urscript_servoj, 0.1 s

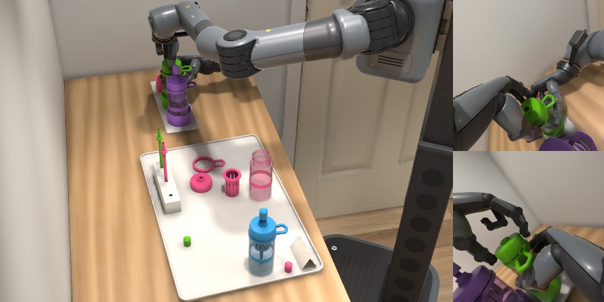R joints 22 12 -37 72 41 -5 63, 669 39 89, 24 94 -25, 97 -25 0, 50, tips 17 11 124, 26 77 124, 6 78 125, -14 43 56. L joints 69 42 -74 79 90 -44 -16, 668 43 151, 1 1 -100, -48 88 1, 62, tips 16 -7 124, 27 -85 125, 6 -85 125, -13 -41 59. Torso joints 771. Camera -85 1511 1183, 28 -72 -64, -93 -37 0
servoj([0.3915, 0.2165, -0.6407, 1.2640, 0.7136, -0.0900, 1.1071]) # right
rq_move(121) # right
set_thumb([0.017, 0.011, 0.124]) # right
set_index([0.026, 0.077, 0.124]) # right
set_middle([0.006, 0.078, 0.125]) # right
set_ring([-0.014, 0.043, 0.056]) # right
servoj([1.2095, 0.7351, -1.2883, 1.3775, 1.5710, -0.7708, -0.2762]) # left
rq_move(91) # left
set_thumb([0.016, -0.007, 0.124]) # left
set_index([0.027, -0.085, 0.125]) # left
set_middle([0.006, -0.085, 0.125]) # left
set_ring([-0.013, -0.041, 0.059]) # left
set_torso([0.771])

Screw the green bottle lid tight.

rq_move(160) # right
set_thumb([0.019, 0.041, 0.119]) # right
set_index([0.025, 0.063, 0.122]) # right
set_middle([0.006, 0.062, 0.120]) # right
set_ring([-0.013, 0.043, 0.056]) # right
servoj([1.1846, 0.7781, -1.3537, 1.5203, 1.1585, -0.7186, 0.3701]) # left
set_thumb([0.017, -0.007, 0.124]) # left
set_index([0.027, -0.086, 0.125]) # left
set_ring([-0.013, -0.040, 0.065]) # left
